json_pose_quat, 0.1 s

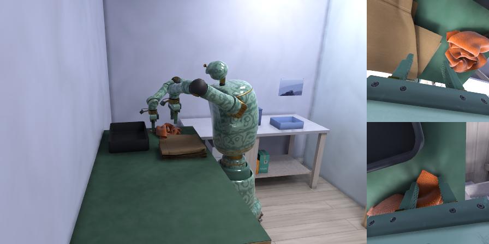R 574 -230 20, -1 -1 -100, 0 -100 1, 42. L 455 39 170, -1 -13 -99, 17 -98 13, 61. Base. Camera 689 1661 677, -17 -94 -30, -98 18 1
{"right": {"position": [0.574, -0.230, 0.020], "rotation": [0.003, 1.000, 0.000, -0.006], "gripper": 0.042}, "left": {"position": [0.455, 0.039, 0.170], "rotation": [0.066, 0.994, 0.085, -0.011], "gripper": 0.061}, "base": [0.000, 0.000, 0.000]}

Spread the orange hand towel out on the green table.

{"right": {"position": [0.574, -0.230, 0.017]}}
